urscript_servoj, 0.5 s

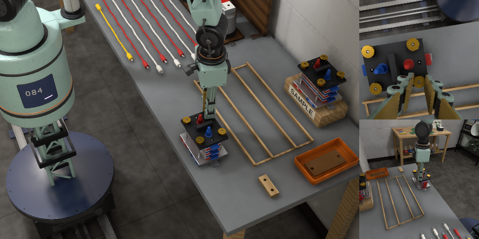R joints -48 45 119 0 15 156, 473 490 127, 0 0 -100, -95 31 0, 25. Torso joints 233. Base. Camera 1487 -120 1428, -59 29 -75, 45 89 -1
servoj([-0.8364, 0.7888, 2.0846, -0.0072, 0.2688, 2.7248])
rq_move(219)
set_torso([0.233])
set_base([0.000, 0.000, 0.0000])

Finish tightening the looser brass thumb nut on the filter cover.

servoj([-0.8362, 0.7876, 2.0833, -0.0045, 0.2723, 2.9523])
rq_move(234)
set_base([0.000, 0.000, -0.0001])
